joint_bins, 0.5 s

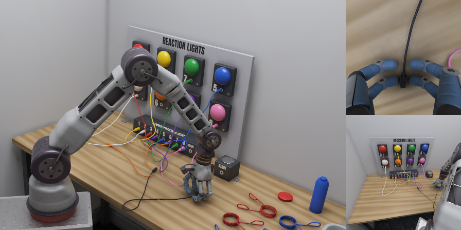R joints 88 36 105 -2 45 -102, 323 -522 4, -3 11 -99, 96 27 0, 22, tips 19 -19 130, 18 19 131, -18 19 131, -18 -19 130. Torso joints 301. Base. Camera -925 -73 893, 89 -24 -39, -23 -97 8

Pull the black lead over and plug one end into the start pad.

130 122 147 134 96 121 43 128 128 128 128 128 128 128 128 128 128 128 128 128 128 128 128
